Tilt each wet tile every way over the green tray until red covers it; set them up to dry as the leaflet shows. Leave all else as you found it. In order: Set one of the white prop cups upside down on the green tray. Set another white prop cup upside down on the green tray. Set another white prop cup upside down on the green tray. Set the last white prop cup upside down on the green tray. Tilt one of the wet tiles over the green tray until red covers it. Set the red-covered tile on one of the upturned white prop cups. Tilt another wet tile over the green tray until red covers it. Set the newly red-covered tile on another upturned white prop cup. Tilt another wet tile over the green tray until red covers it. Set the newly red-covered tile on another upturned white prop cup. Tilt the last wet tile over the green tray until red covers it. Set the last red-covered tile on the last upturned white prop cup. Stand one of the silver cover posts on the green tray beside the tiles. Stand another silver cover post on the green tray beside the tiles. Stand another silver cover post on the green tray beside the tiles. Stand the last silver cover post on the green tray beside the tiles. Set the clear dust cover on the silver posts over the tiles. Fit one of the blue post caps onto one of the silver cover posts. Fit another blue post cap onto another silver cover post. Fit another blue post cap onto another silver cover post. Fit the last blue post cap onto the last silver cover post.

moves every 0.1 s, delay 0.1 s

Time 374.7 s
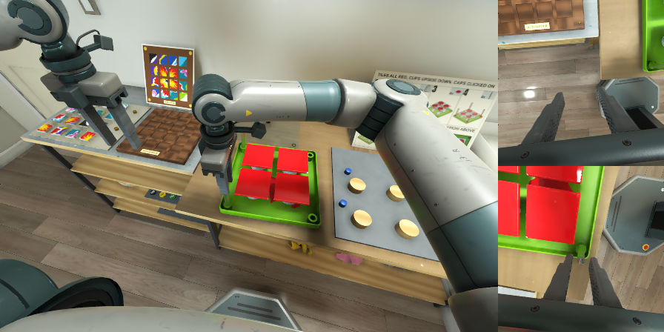C550 R484613327500600500482500402030e568554331 L419586341500600500598500481060e348524295

R582493498
R583497497
R583499497
R583499497
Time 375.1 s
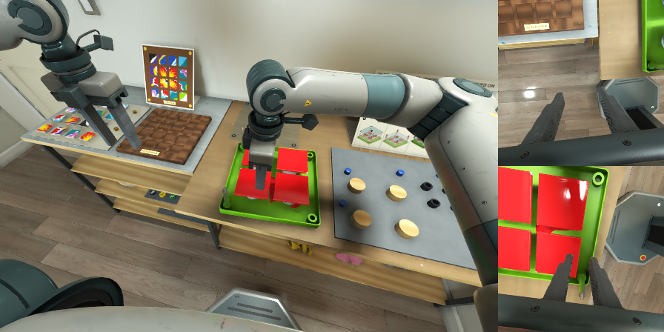C550 R509609327500600501481501402030e593553325 L419586341500600500598500481060e347524294

R584499498
R584499498
R584499497e571501446
R583499497e564499443
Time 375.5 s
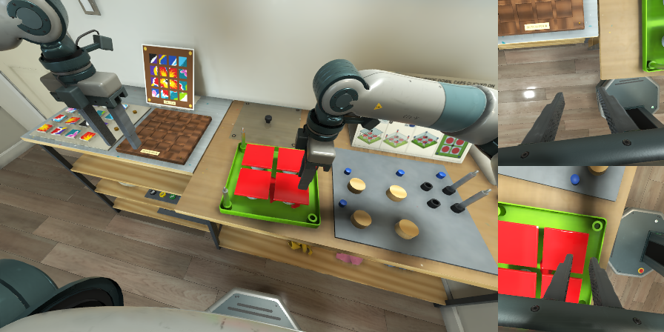C550 R538608326500600500482500402030e620555310 L418586341500600500598500481060e347524294

R583498497e561499438
R583498498e555502436
R583498498e547501436
R583499498e541500437
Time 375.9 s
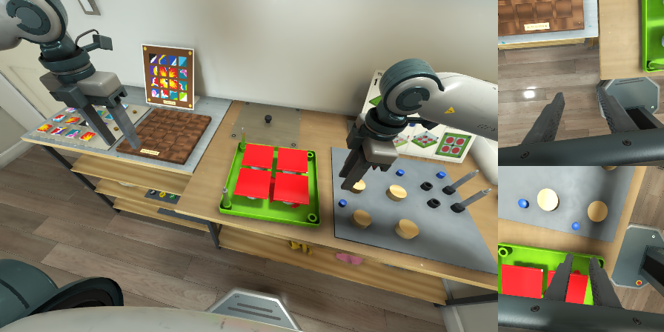C550 R567608326500600500482500402030e642554289 L418586341500600500598500481060e347524294

R583499498e535499437 Le501498502
R583500497e530499439
R583498498
R583499498
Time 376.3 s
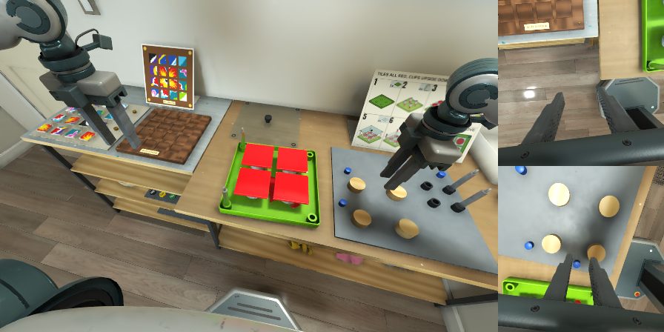C550 R595608325500600500481500402030e655554266 L418586341500600500598500481060e347524295

R582498498
R582498498
R583498498
R583499498
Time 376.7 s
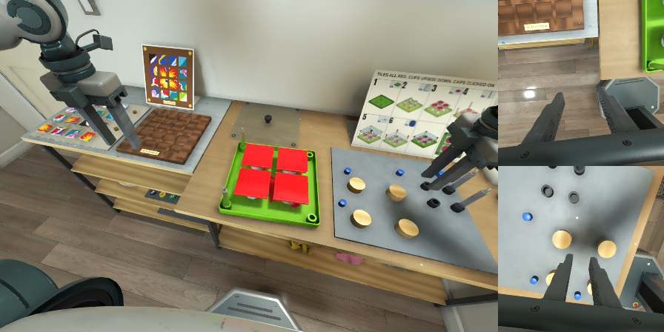C550 R624607324500600500481500402030e661554249 L418586341500600500598500481060e347524295

R582499498
R579499498e503497486
R574500499e502495492
R558506499e500499497
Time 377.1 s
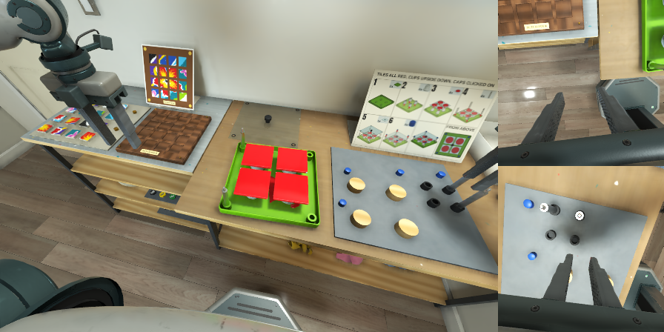C550 R652608323499600500481500402030e662554240 L418586341500600500598500481060e347524295

R539511500e500502500
R520510500
R508505500
R501501500
